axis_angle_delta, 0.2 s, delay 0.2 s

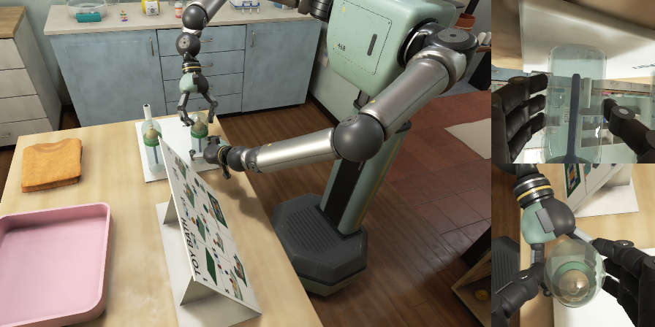R 598 -126 995, 9 58 -81, 99 -14 1, 55, tips 0 -36 144, 23 27 145, 0 37 146, -23 35 146. L 591 -133 869, 19 -88 -44, 98 22 -1, 53, tips 0 37 145, 23 -32 146, 0 -34 146, -23 -33 146. Base. Camera 867 671 1569, -37 -64 -67, -89 45 6

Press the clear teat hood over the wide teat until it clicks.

right position: -0.3 -1.4 -0.6; rotation: 0.08 -0.01 -1.00 11.5; gripper: 4.0; thumb: 0.0 3.4 -1.2; index: 0.0 -1.2 -0.3; middle: 0.0 -2.4 -0.5; ring: 0.0 -2.1 -0.4
left position: 0.0 0.0 0.0; rotation: -1.00 -0.04 -0.07 0.1; gripper: 3.8; thumb: 0.0 -3.6 -1.3; index: 0.0 1.9 -0.5; middle: 0.0 2.0 -0.5; ring: 0.0 2.2 -0.6
base: 0.0 0.0 0.0
